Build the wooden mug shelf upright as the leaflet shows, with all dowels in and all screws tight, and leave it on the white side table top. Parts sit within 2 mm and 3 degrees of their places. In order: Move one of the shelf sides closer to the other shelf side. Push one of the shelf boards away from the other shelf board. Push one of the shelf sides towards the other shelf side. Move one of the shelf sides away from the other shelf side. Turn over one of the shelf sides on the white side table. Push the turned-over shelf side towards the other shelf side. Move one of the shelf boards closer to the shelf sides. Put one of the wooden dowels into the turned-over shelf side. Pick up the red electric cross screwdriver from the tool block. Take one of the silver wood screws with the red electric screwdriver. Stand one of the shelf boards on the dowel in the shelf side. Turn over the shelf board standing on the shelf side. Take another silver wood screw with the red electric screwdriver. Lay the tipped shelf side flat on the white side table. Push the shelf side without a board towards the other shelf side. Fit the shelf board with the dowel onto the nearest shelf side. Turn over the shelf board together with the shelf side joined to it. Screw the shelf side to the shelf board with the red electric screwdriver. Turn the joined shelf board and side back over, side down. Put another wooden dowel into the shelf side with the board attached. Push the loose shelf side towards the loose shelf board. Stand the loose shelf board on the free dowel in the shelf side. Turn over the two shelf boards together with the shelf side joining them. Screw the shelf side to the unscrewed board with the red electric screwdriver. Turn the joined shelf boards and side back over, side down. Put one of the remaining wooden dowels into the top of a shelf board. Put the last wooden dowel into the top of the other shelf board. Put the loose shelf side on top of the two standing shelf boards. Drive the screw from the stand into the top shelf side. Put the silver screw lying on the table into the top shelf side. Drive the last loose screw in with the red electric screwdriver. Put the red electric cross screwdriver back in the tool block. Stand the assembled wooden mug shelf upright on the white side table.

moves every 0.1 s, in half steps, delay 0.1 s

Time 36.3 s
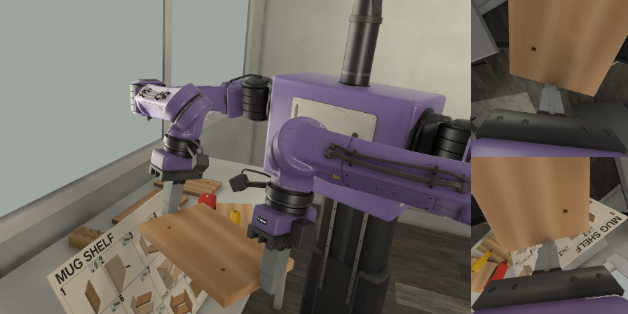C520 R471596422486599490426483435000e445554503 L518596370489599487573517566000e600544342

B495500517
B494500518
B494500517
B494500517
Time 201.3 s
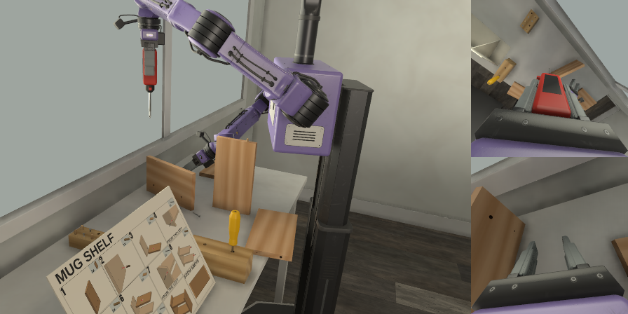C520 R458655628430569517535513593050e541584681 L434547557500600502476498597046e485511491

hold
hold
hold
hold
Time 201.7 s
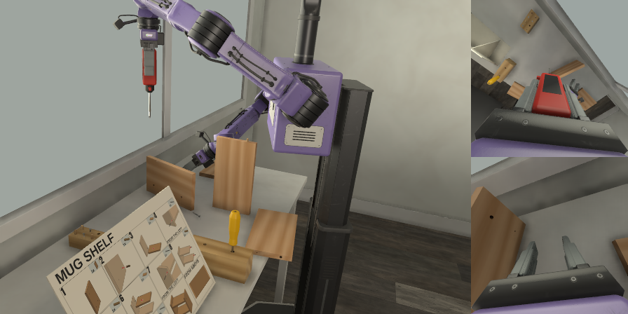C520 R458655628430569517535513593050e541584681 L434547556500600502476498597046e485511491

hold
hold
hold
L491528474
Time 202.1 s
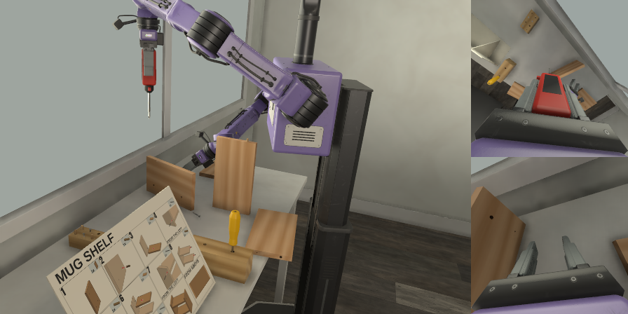C520 R457655628430569517535513593050e541584681 L434547556500600502476498597046e485511491

L478560447
L466586423
L461594413
L461596411498502500500
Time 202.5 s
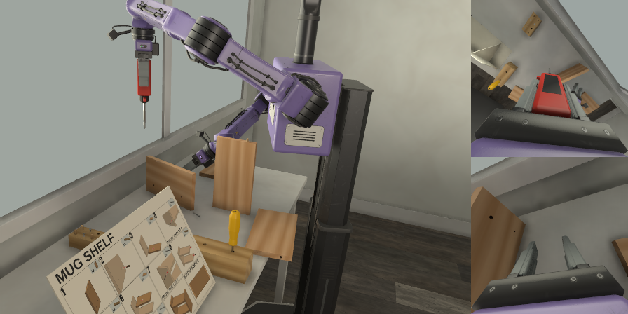C520 R458655628430569517535513593050e541584681 L430556549500600502476498597046e483514485

L465596413
L466596417
L466596417
L464596415
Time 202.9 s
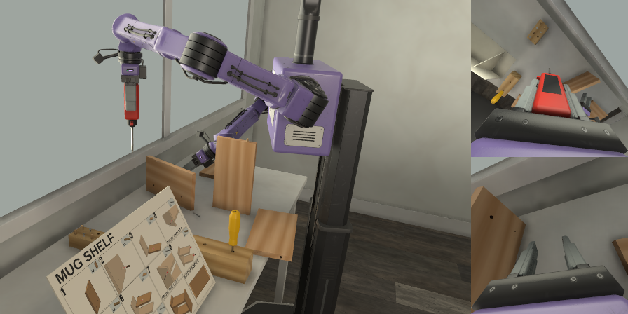C520 R458655628430569517535513593050e541584681 L424572535500600501477499597046e482522474

L463596413
L463596413
L463596413498500500500
L464596415
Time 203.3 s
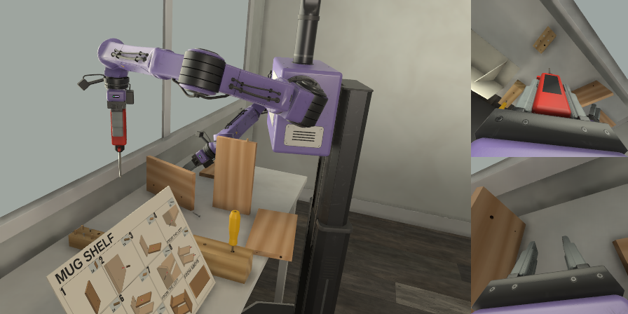C520 R458655628430569517535513593050e541584681 L418588521500600501477499597046e482530467

L466598417
L466598421498502502500
L470598427
L476596441
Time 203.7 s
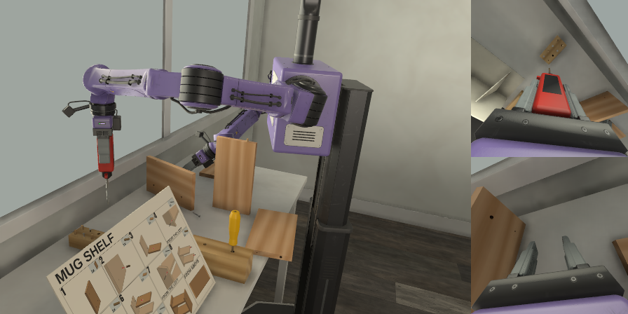C520 R458655628430569517535513593050e541584681 L412604508500600500478500597046e482537463

L485590458
L491580478
L496566490
L500544498
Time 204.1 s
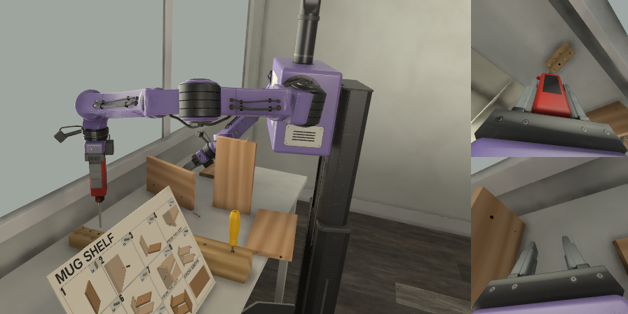C520 R458655628430569517535513593050e541584681 L409619501500600500478500598046e482545461

hold
hold
hold
hold
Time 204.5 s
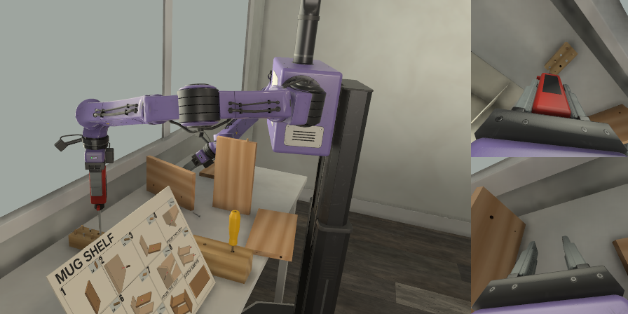C520 R458655628430569517535513593050e541584681 L409623501499600500478500598046e481548462

L498502502
L498506502
L498510502
L500508500
L502506500
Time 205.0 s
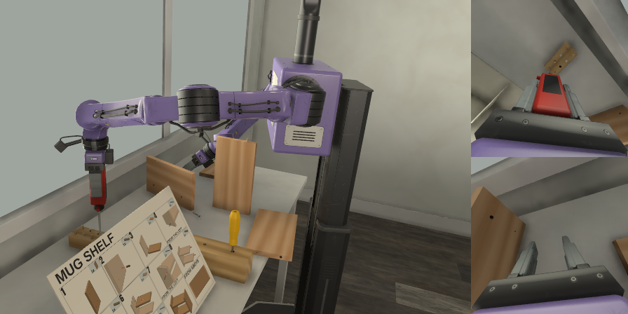C520 R458655628430569517535513593050e541584681 L409624501500600500478500598046e481548463

L502504500
hold
hold
hold
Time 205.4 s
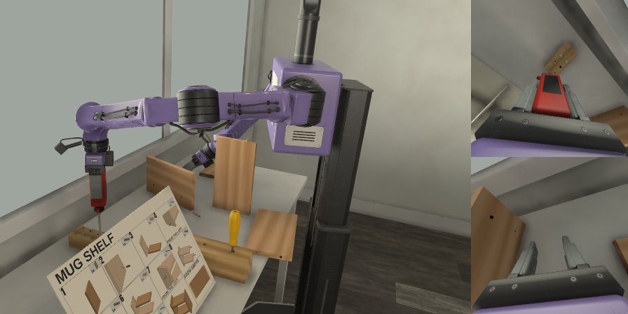C520 R458655628430569517535513593050e541584681 L409626501499600500478500598046e481549463

hold
L502500500
hold
L500502500
L500502500
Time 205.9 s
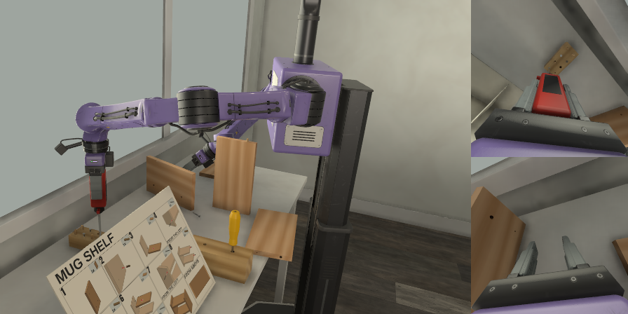C520 R458655628430569517535513593050e541584681 L409626501499600500478500598046e481549463

hold
L500502500
L500504500
hold
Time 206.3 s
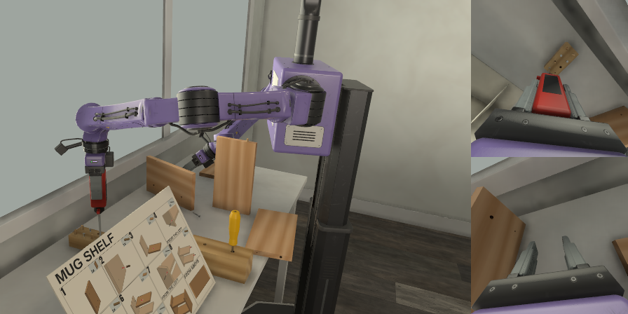C520 R458655628430569517535513593050e541584681 L409626501499600500478500598046e481549463

hold
hold
hold
hold
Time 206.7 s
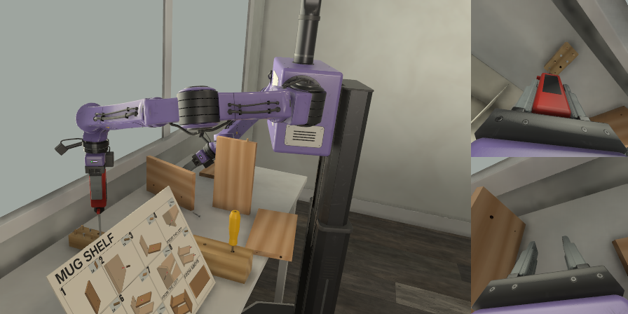C520 R458655628430569517535513593050e541584681 L409626501499600500478500598046e481549463

hold
L500502500
hold
L500504500
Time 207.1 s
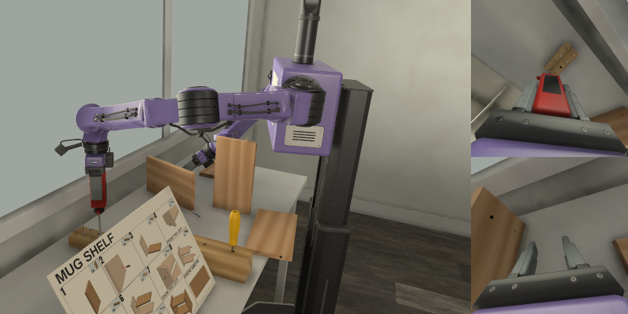C520 R458655628430569517535513593050e541584681 L409627501499600500478500598046e481550463

hold
hold
hold
hold
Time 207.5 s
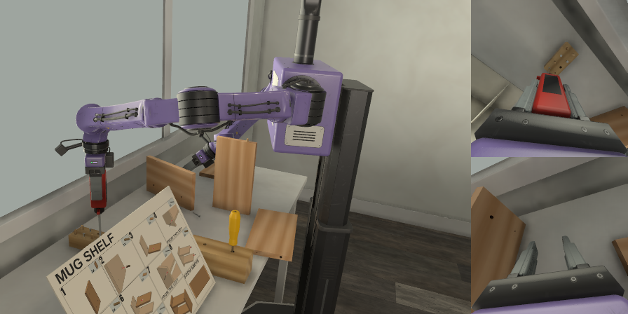C520 R458655628430569517535513593050e541584681 L409627501499600500478500598046e481550463

hold
hold
hold
hold
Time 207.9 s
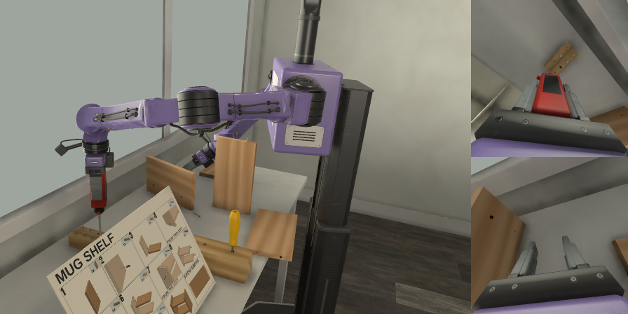C520 R458655628430569517535513593050e541584681 L409627501499600500478500598046e481550463

hold
hold
hold
hold
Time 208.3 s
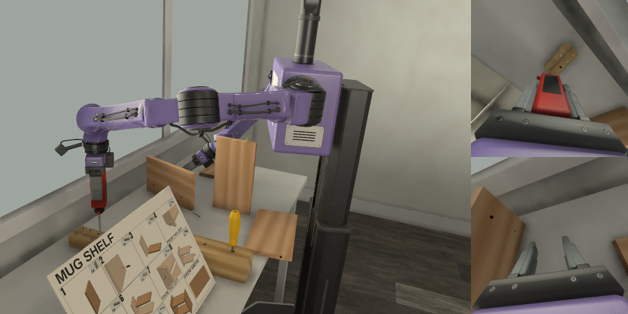C520 R458655628430569517535513593050e541584681 L409627501499600500478500598046e481550463

hold
hold
hold
hold
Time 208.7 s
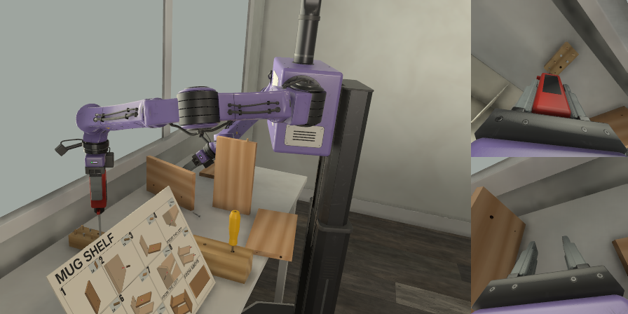C520 R458655628430569517535513593050e541584681 L409627501499600500478500598046e481550463

hold
hold
hold
hold
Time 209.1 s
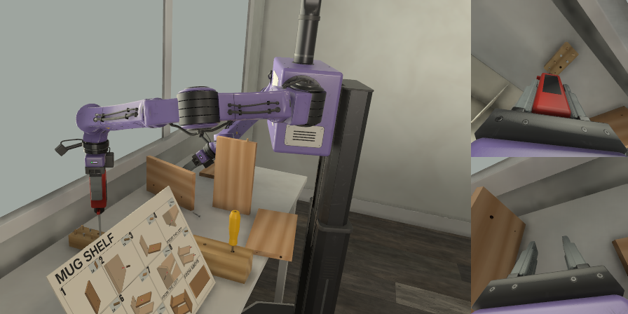C520 R458655628430569517535513593050e541584681 L409627501499600500478500598046e481550463

hold
hold
hold
R498458494496504488510 L500492498
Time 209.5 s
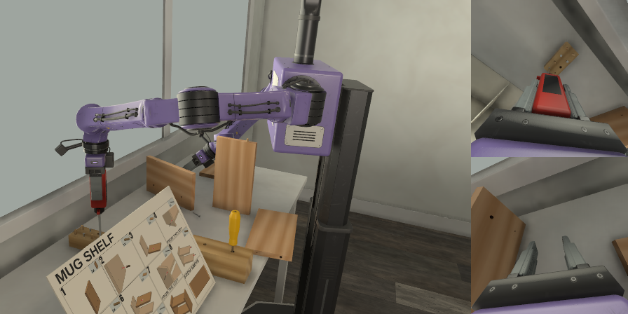C520 R458655628430569517535513593050e541584681 L409627501499600500478500598046e481550463

R496416488491508476500 L500478498
R493380480487510468500 L500458498
R495372472487510462500 L500440500
R495378462485512458500 L502424500
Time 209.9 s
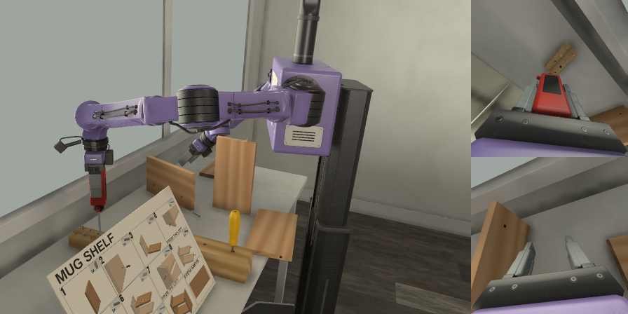C520 R457643626439578516541513591060e538580683 L409623501500600500478500598046e481548462

R491390452485512456500 L502418500
R484410438483512454500 L500436500
R478430427483512452500 L500464500500500498500
R472450417483512452500
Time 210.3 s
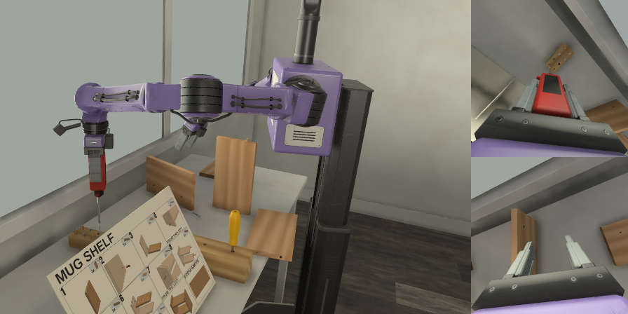C520 R455626619460591513549510586060e528578681 L409612501499600500478500598046e482543461

R467464409483512454500
R465480405483512454500
R467496407483512456500
R474534425485510464500
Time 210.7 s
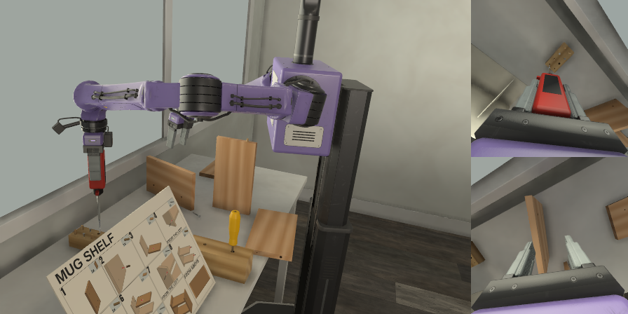C520 R449621605485599506557504582060e510580670 L409611501500600500478500598046e482542461

R482566444489508474500
R491566470
R498544486
hold
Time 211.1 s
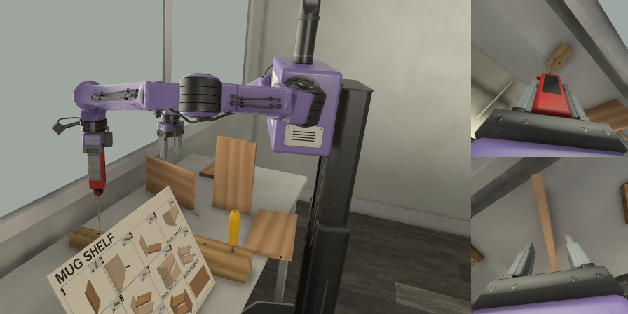C520 R446629596500600500561499579060e501584659 L409612501500600500478500598046e482542461

L502496500
hold
hold
R500524500
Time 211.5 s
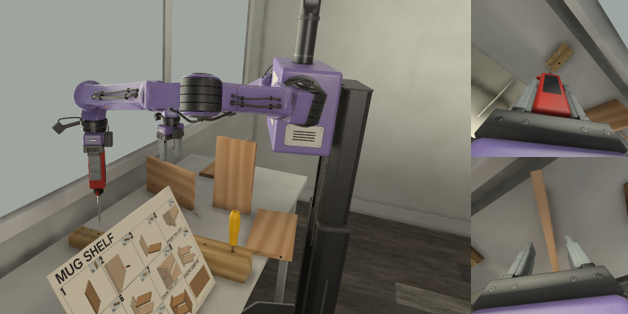C520 R446630595500600500561500579060e501585658 L409611501500600500478500598046e482542461

R502546500500502500500
R502566500
R502572500
R502570500
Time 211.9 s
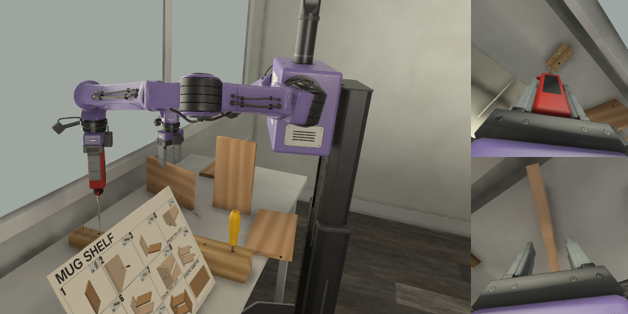C520 R446638595500600500562500579060e503588657 L409611501500600500478500598046e482542461

R500564500e518532487
R500554500
R502544502
R502528500
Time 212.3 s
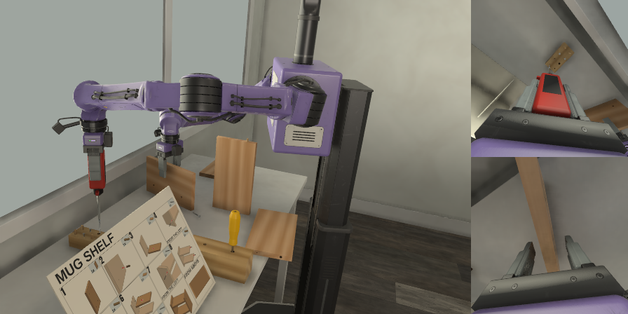C520 R446648595500600500562500579060e505593655 L409611501500600500478500598046e482542461

hold
hold
hold
hold
R500498500500500500460
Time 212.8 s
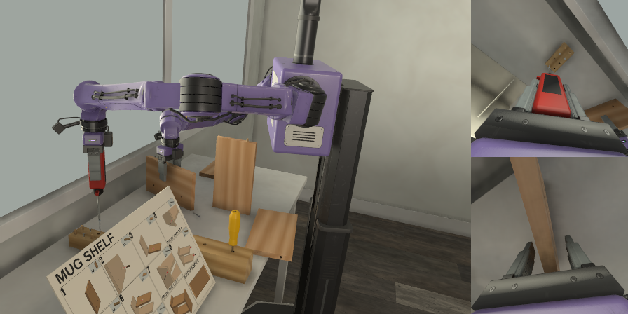C520 R446651595500600500562500579060e506594654 L409611501500600500478500598046e482542461

R500498502500500500460
R500498502500500500460
R502500500500500500478
hold
